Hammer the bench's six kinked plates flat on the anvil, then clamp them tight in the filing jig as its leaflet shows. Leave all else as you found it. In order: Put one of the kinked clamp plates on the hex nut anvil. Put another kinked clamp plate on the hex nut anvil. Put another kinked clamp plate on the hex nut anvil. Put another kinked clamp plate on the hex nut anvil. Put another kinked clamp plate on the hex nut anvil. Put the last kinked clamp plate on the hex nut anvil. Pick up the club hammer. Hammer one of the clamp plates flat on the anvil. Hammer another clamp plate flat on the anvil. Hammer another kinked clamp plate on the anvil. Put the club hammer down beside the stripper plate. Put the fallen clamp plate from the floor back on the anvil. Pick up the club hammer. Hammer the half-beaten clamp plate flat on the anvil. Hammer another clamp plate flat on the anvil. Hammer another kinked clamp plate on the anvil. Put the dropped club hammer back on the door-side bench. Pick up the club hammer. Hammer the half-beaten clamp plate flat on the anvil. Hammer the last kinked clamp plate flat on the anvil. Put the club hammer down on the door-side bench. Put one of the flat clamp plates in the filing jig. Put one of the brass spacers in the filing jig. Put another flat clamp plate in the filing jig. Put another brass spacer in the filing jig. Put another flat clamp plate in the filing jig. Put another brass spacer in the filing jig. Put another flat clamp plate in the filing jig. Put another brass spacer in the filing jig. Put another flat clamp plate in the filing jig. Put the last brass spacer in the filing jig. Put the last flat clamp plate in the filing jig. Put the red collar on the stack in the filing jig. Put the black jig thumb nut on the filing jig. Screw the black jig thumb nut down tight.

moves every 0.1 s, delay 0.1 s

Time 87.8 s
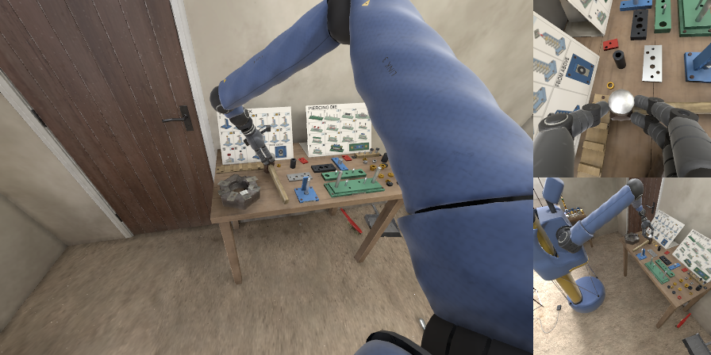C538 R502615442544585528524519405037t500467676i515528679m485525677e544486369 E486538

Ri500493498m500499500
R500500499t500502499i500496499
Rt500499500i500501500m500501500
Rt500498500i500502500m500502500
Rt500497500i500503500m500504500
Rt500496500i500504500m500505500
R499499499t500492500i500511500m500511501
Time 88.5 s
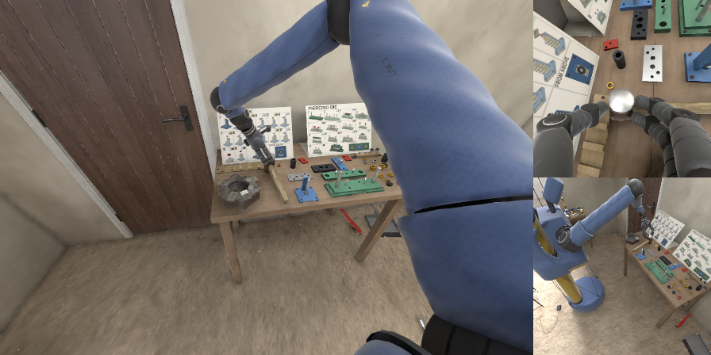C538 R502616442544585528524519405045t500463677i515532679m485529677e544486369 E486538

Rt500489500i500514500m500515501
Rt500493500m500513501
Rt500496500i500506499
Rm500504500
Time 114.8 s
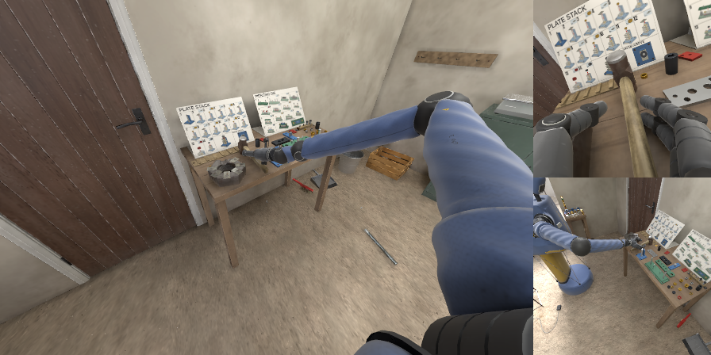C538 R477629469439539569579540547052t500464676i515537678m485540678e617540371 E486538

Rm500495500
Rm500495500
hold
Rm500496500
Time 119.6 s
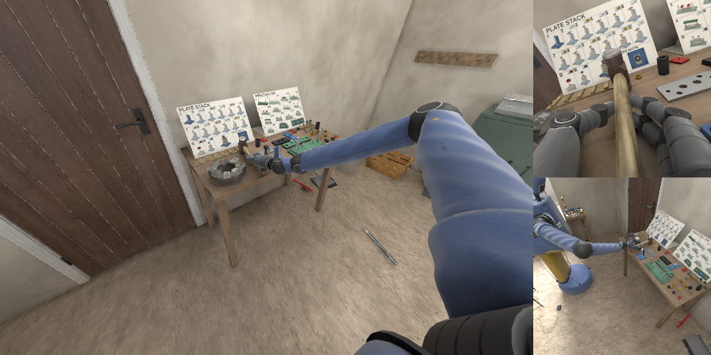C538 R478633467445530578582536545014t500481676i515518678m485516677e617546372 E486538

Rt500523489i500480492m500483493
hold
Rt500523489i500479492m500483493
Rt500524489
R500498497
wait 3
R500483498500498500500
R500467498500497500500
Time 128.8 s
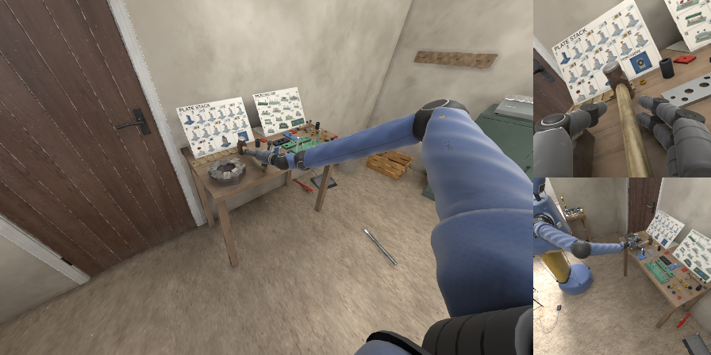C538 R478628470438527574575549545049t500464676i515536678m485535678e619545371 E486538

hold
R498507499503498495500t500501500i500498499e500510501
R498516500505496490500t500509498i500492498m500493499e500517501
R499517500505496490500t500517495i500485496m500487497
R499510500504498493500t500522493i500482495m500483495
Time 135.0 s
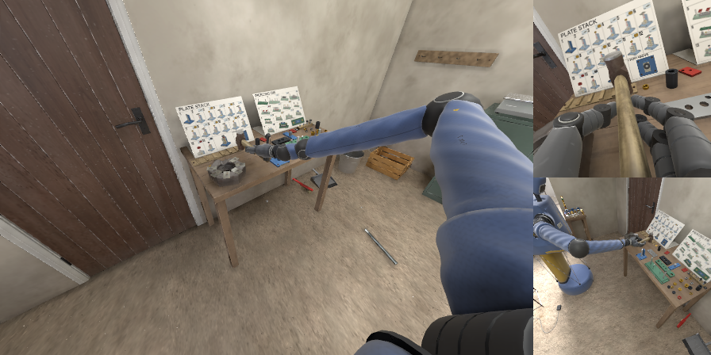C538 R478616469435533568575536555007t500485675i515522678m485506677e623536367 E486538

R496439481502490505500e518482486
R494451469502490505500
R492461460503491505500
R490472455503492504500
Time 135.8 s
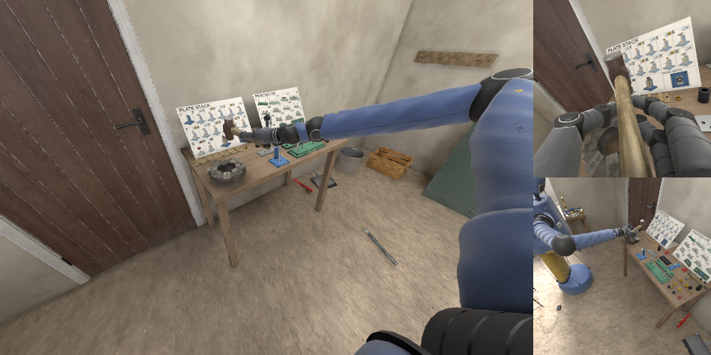C538 R473591443422530554562540568007t500485675i515523678m485506677e635525357 E486538

hold
hold
hold
R499496498503500504500
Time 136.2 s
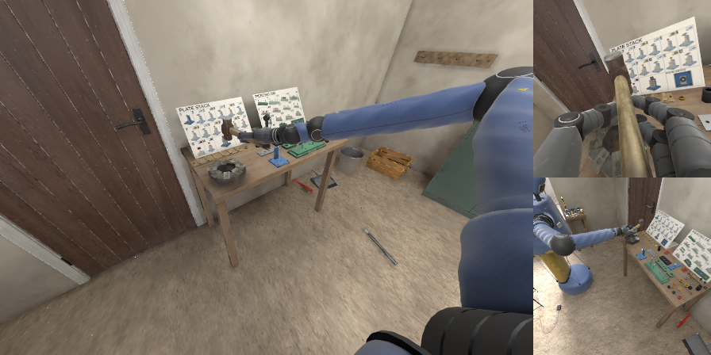C538 R473591442421530554562540568007t500485675i515523678m485506677e636525357 E486538

R499495498504500505500
hold
hold
hold
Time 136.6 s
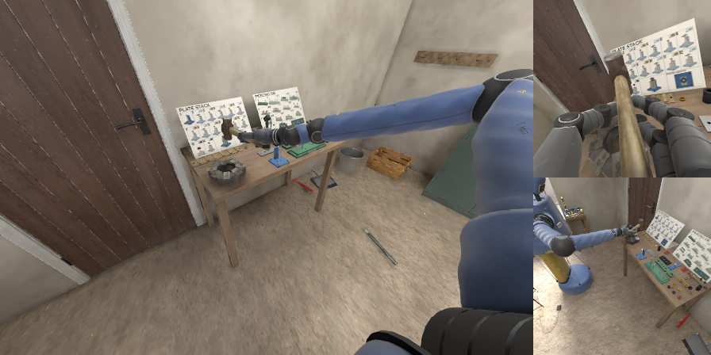C538 R473591442421529554561540568007t500485675i515523678m485506677e636526357 E486538

R499496498504500504500
R498497497504501504500
R495499497503504504500
R502535491499504498500e493510507
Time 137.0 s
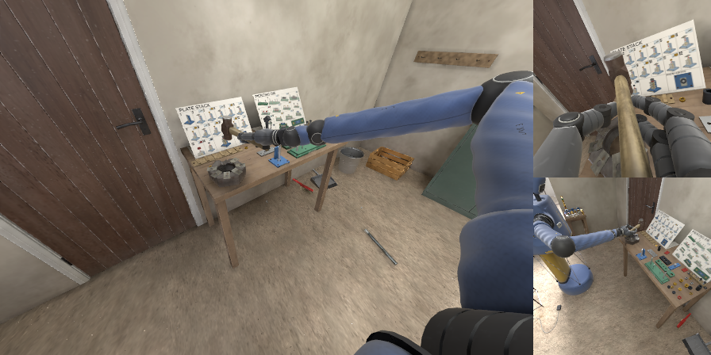C538 R472592442423527557563540566007t500485675i515523678m485506677e635527358 E486538

R518600481493502489500
R518580484494501492500
R494465504505500507500e502500498
R479400515511500514500e501479495
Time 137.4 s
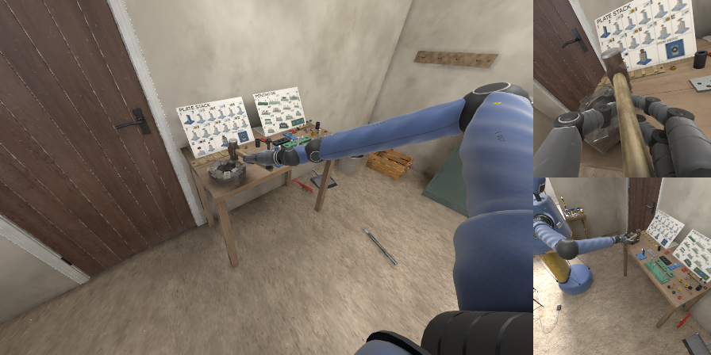C538 R474604440424532557565540564005t500488674i515526679m485506676e634531359 E486538

R481418509510500511500e500487497
R502513493501500500500e503511501
R522597483492500489500e501528506
R519578487494500492500e500524505
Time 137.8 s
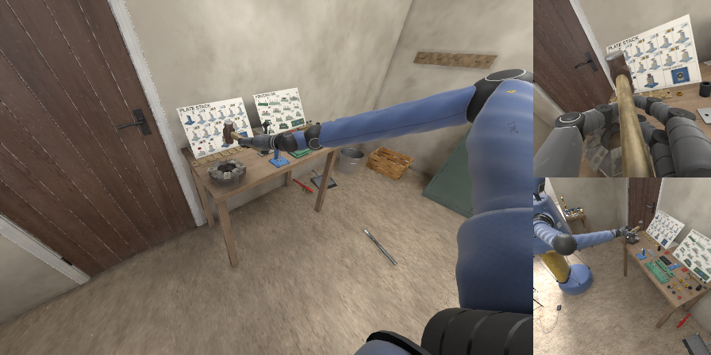C538 R475610439426537556567539563005t500488674i515526679m485505676e633529361 E486538

R492462505506500507500e505502497
R477398514512500514500i500473490m500489495e504484494
R481416508510500511500e502489496
R502510492501500500500e502511501
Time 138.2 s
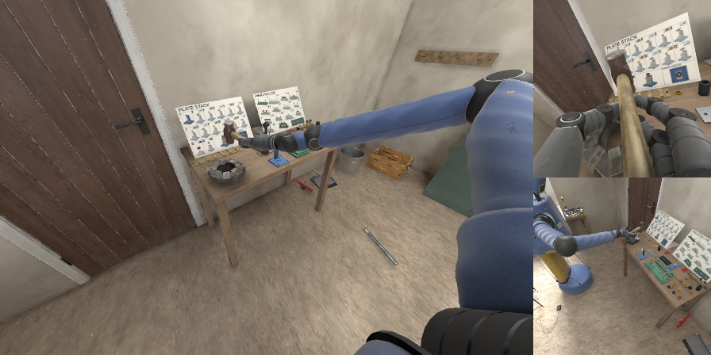C538 R471592441423527558564540566003t500489673i515527679m485503675e634525359 E486538

R522596483492500490500e501529506
R519579487494500492500e500525505
R492461506506500507500e505502497
R477397514512500513500e504484494
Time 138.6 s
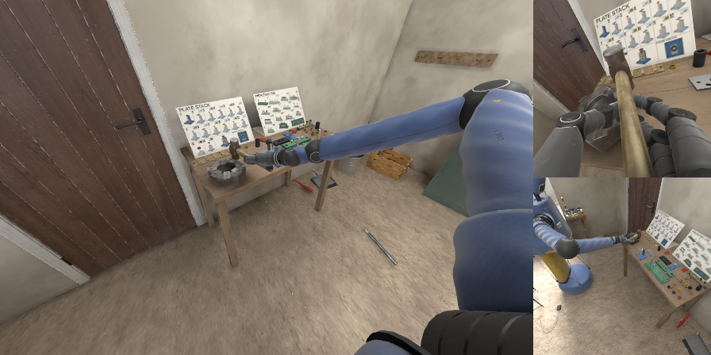C538 R476612438426536556567540563003t500490673i515528680m485503675e633530359 E486538

R480414509511500511500t500517491m500487493e503488496
R501509492502499500500e504509500
R522595484492500490500e500528506
R518575488494500493500e500523505
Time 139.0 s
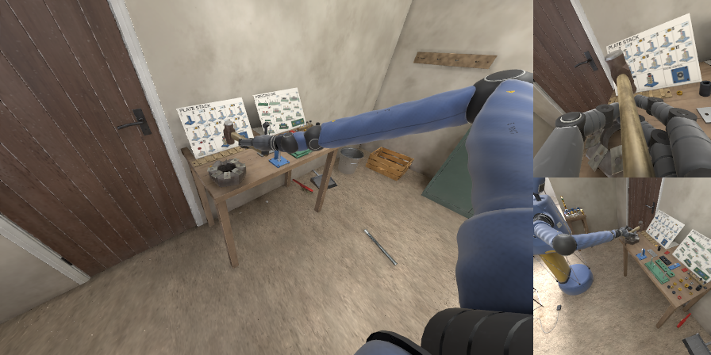C538 R476610439426537556567539564003t500490673i515528680m485502675e633529361 E486538

R492461505506500507500e505501497
R476396514512500513500e504484494
R480414508511500511500e502488496
R502509493501500500500e504509500
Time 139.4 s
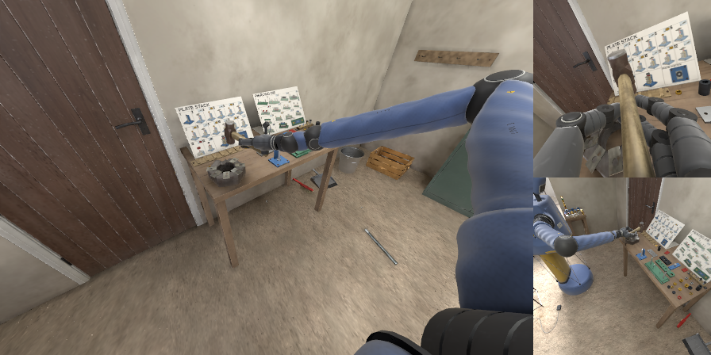C538 R471592441423527558564540566003t500491673i515529680m485504675e634525359 E486538

R522595483492500489500e501529506
R518577487494500492500e501525505
R491460506507500507500e505500497
R476396514512500514500t500517491m500490495e504484494
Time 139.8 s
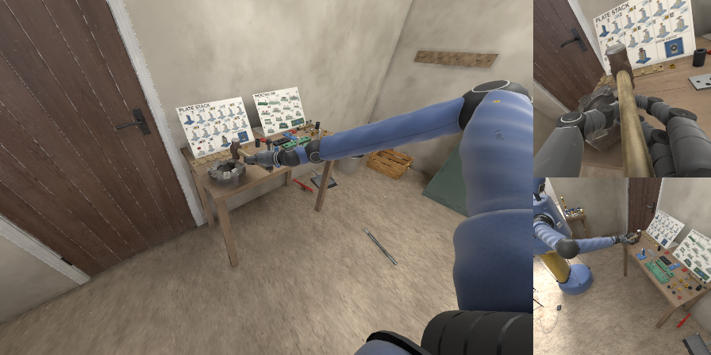C538 R474604440425533557566540564003t500491673i515529680m485503675e633530359 E486538

R480415508511499511500m500486493e502488496
R494472498e502503499
R500494500503500503500e503509500
Re503509500
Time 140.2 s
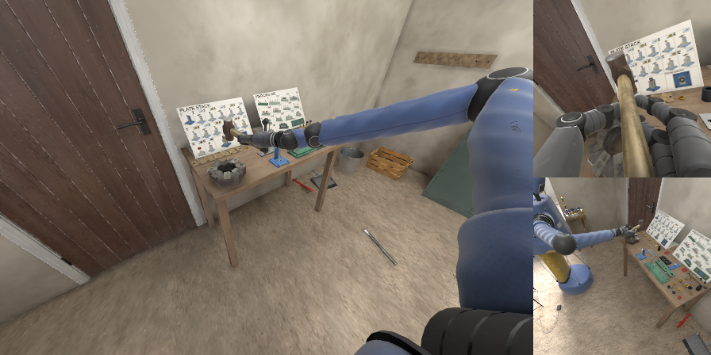C538 R471592442423527558564540566003t500491673i515529680m485503675e634525359 E486538

R499493499e504509500
Re504508500
Re504508500
Re502510501
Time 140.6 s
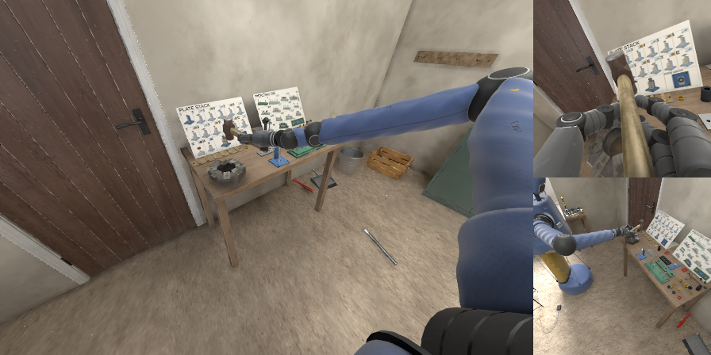C538 R471592441423527558564540566003t500491673i515529680m485503675e634525358 E486538

R500497506503501502500e501509502
R502500518502503502500e496508505
R503503532500507501500e489505509
R505506543497511499500e480500513
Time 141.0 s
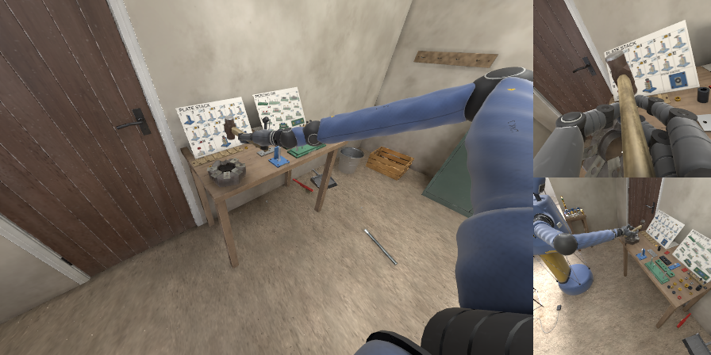C538 R472594449426529561567541562003t500491673i515529680m485503675e631525360 E486538

R505509545496513498500e476499515
R505515542497512498500e475504516
R504525532499509499500e478514516
R503537521e483525515
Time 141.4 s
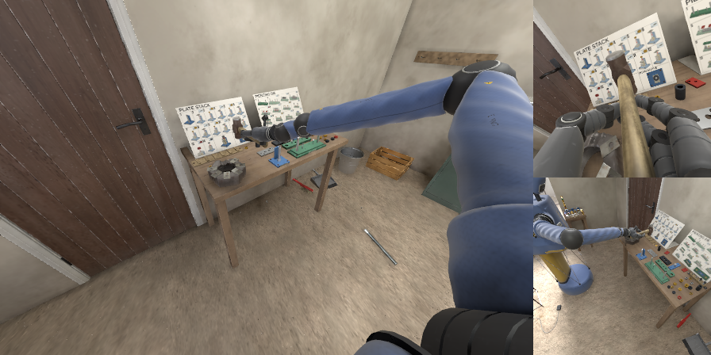C538 R475602467438539568578542547002t500491673i515529680m485503675e621523366 E486538

R502544510e489533513
R501543503504501502500e492535511
R501537499e496533508
R500529497e495529507
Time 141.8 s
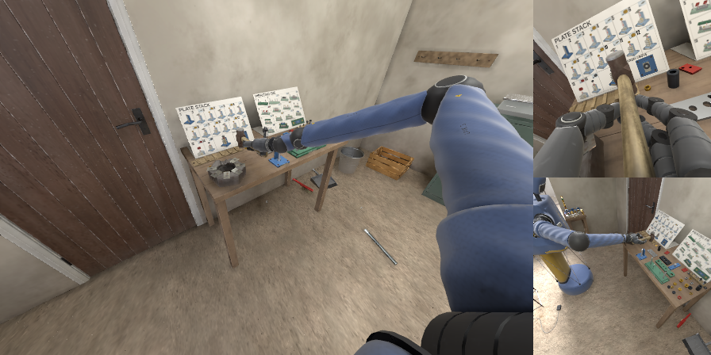C538 R476623470439539569579542545003t500491673i515529680m485503675e617533370 E486538

R499521497e497524505
R499514497e497520504
R500508498e498517503
Re501512501
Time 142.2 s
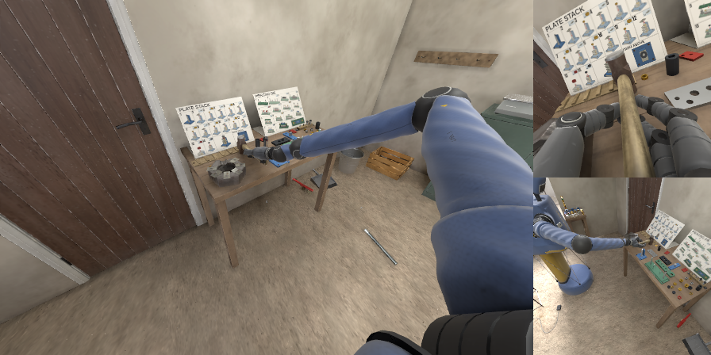C538 R476630470439539569579542546003t500491673i515529680m485503675e615538372 E486538

Re500509501
Rm500488494e500509501
Re500508501
Re500509501
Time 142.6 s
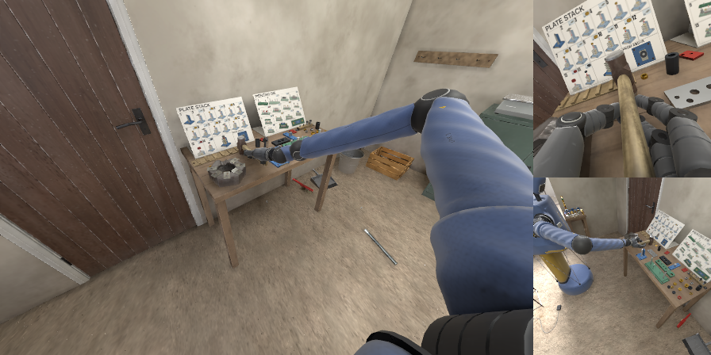C538 R476630470439539569578542546003t500491673i515529680m485503675e615538372 E486538

Re499507501
R499498499501500499500t500509496i500484496m500494497e499507501
Rt500501500i500499500m500499500e502508500
R499499499t500499500i500501500m500501500
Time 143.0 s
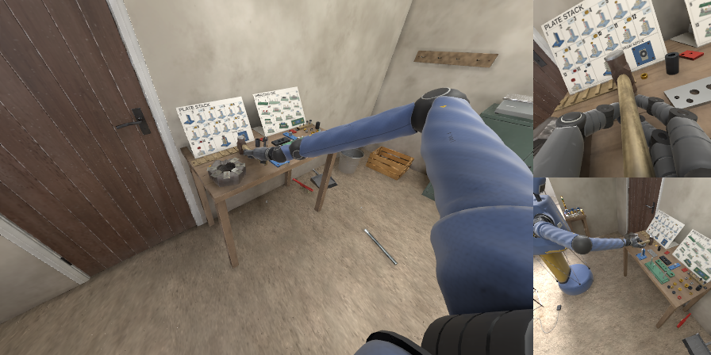C538 R475630470440540569579541546004t500490673i515530680m485503675e615538372 E486538

Rt500497500i500502500m500503500
Rt500496500i500503500m500504500
Rt500489501i500505499m500514501
Rt500480502i500513498m500524501
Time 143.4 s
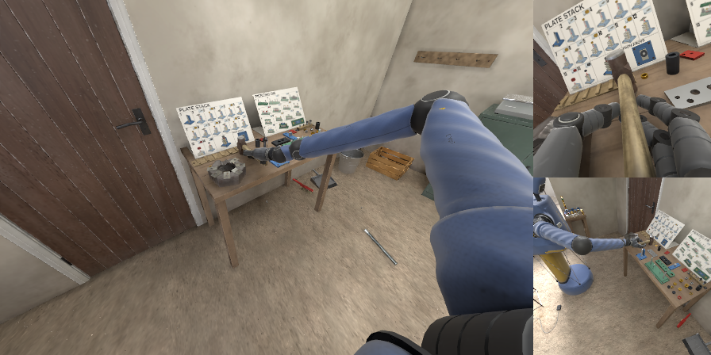C538 R475630470439539569579541546014t500485674i515534680m485508676e616539372 E486538

Rt500480502i500510498m500535501
Rt500486502i500504499m500532500
Rt500493501i500497499m500517500
Ri500493500m500500501
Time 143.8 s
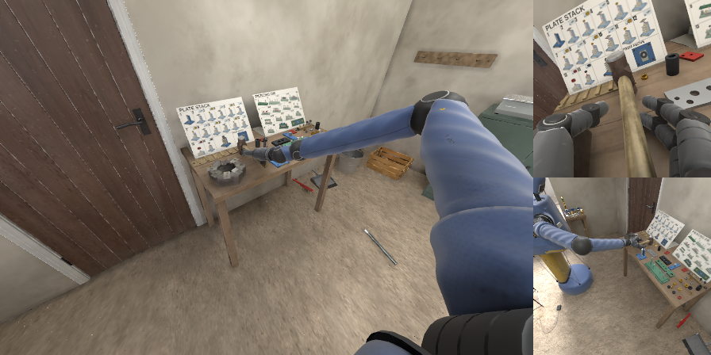C538 R475630471439539569579541546055t500465676i515540678m485544677e616540372 E486538

Rt500498500m500492501
Ri500496500
hold
Rm500496500
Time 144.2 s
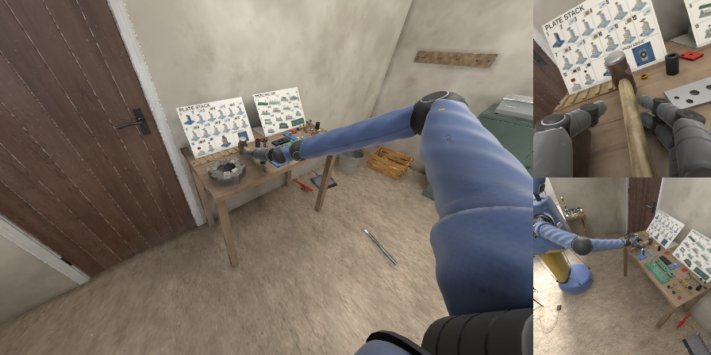C538 R476630471439539569579541546051t500463676i515536678m485538678e615540372 E486538

Rm500496500
hold
hold
Rm500497500
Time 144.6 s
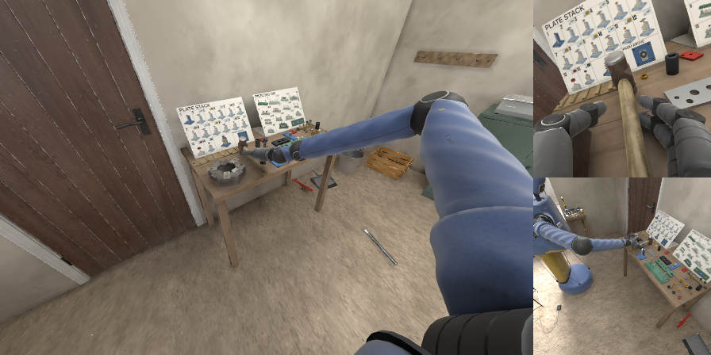C538 R475630471439539569579541546050t500463676i515536678m485536678e615540372 E486538

hold
hold
hold
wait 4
R504503494504502500500t500502500i500498500m500497500
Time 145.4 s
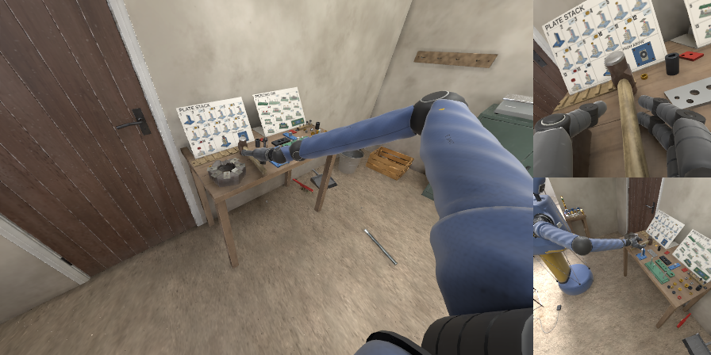C538 R475630471439539569579541546049t500463676i515536678m485535678e615540372 E486538

R508508490508503500500t500509498i500492498m500492498
R509510488508503500500t500517496i500486497m500486497
R506506491506503500500t500520494i500484496m500485496
R503503495504502500500t500495502i500504501m500505501
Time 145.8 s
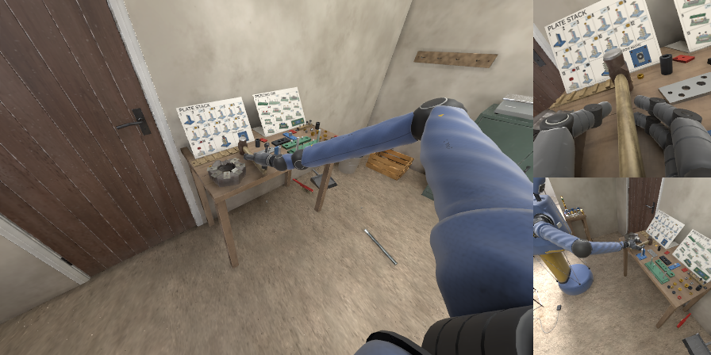C538 R479633467442532575581536546022t500478673i515524676m485523676e617545372 E486538

Rt500487504m500511503
Rt500484505m500513503
Rt500494501i500504501m500505501
Rt500499500m500500499
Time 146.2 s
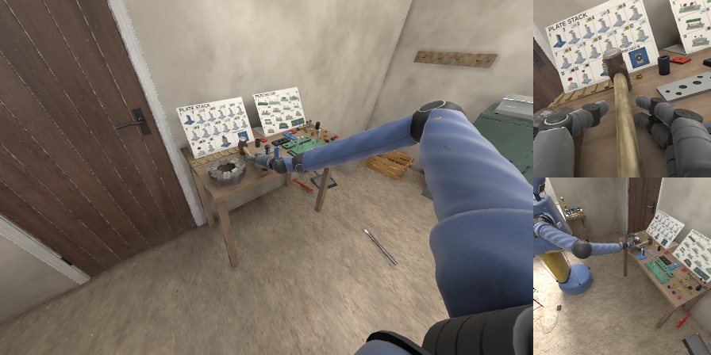C538 R479634467443531576581536547046t500465677i515532678m485534678e618546372 E486538

Rm500498499
hold
Rt500501500
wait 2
Rt500506500i500495500m500496500
hold
Rt500506500m500496500
Rt500506500i500495500m500496500
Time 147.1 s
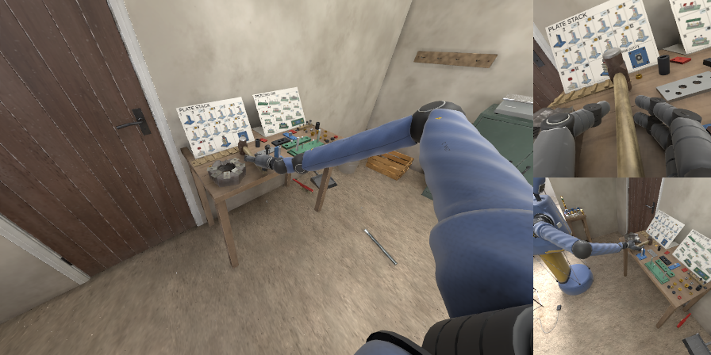C538 R479634467443531576581536547035t500471677i515528678m485529678e618546372 E486538

Rt500506500m500496500
Rt500506500i500496500m500496500
Rt500506500i500495500m500496500
Rt500506500m500496500
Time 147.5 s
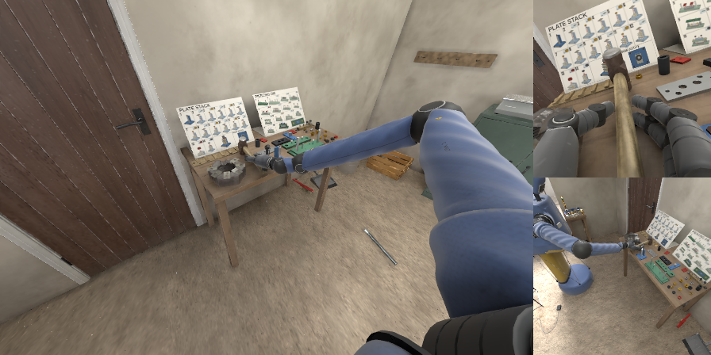C538 R479634467443531576581536547024t500478677i515524678m485525678e618546372 E486538

Rt500501499i500496500m500496500
R500499499t500499499i500499500m500496500
Ri500501500m500499500
Rt500505499i500498500
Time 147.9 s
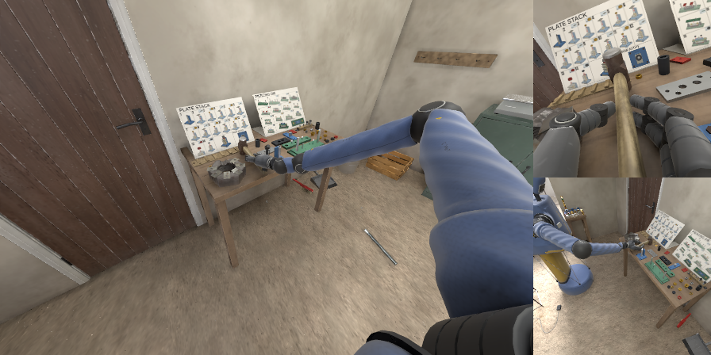C538 R479634467443531576581536547020t500479676i515522678m485521678e618546372 E486538

Rt500509498i500496499m500498499
Rt500509498i500495499m500496499
Rt500506498i500495498m500497499
hold
Ri500494498
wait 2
Rm500497499
Rt500506498
hold
Ri500493498
Rt500512495i500489496m500492497
Rt500519492i500483494m500486495
Rt500523489i500479492m500483494
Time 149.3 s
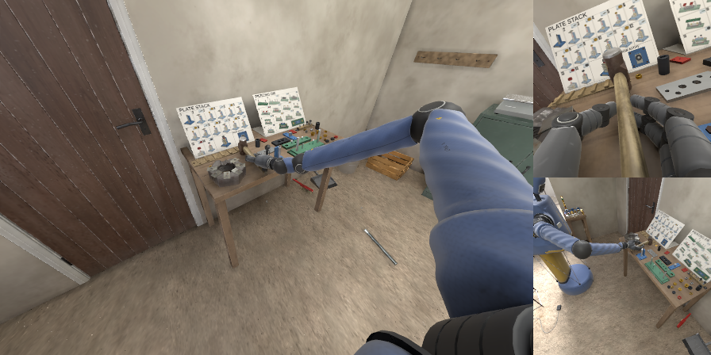C538 R479634467443531576581536547014t500484676i515521678m485519677e618546372 E486538

Rt500523489i500478492m500484494
Rt500523489m500484494
Ri500478491
hold
R499490499500499500500
R499476499500498500500
R500459499500496500500t500524489i500477491e512479492
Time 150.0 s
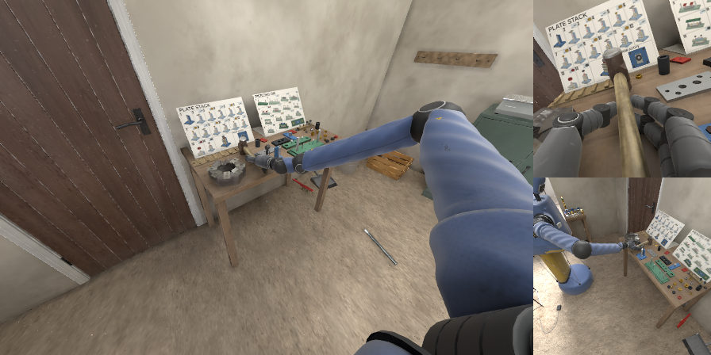C538 R479631467442531575581536547012t500484675i515522678m485517677e619544371 E486538

R500445498500493501500e517472488
R498431496502491503500t500523488i500477491m500483493e518471486
R496431489502489504500m500483493e519478485
R493440479502488504500e519484485
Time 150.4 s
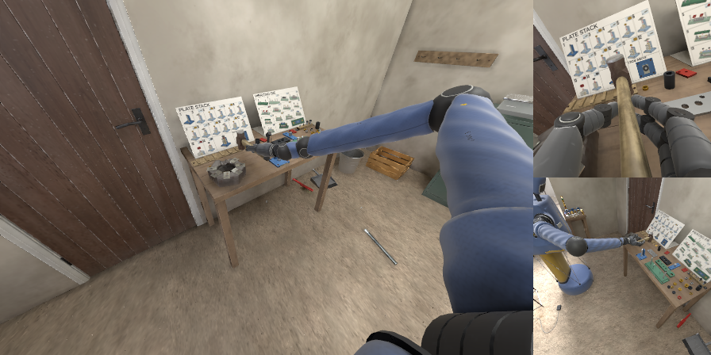C538 R479610464434534567575537555012t500486675i515523678m485519677e626531365 E486538

R490449468503488505500e518490486
R488462461503489505500e516496488
R487471461503491505500e513500491
R489478466503494504500
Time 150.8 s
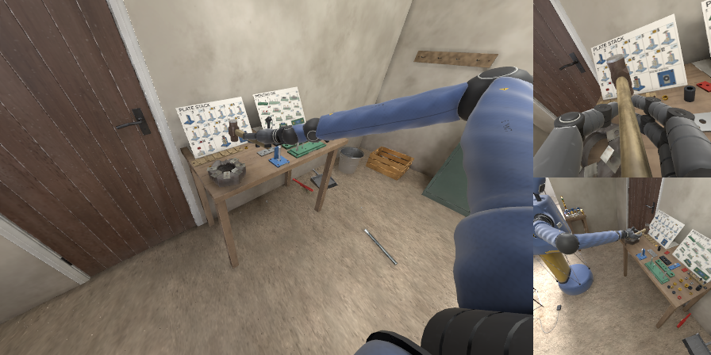C538 R475594450424533556565540565012t500486675i515523678m485519677e632523359 E486538

R490482471503496504500
R493486480
R496491490
hold
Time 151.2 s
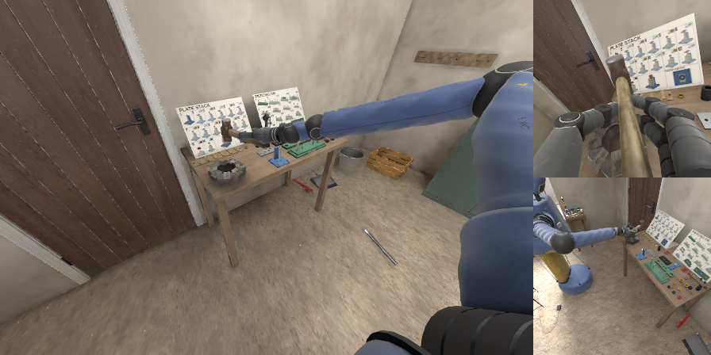C538 R472591442422532554563540567012t500486675i515523678m485519677e634522357 E486538

hold
R499495499504499505500
R499495498505499505500
R499495498505500505500
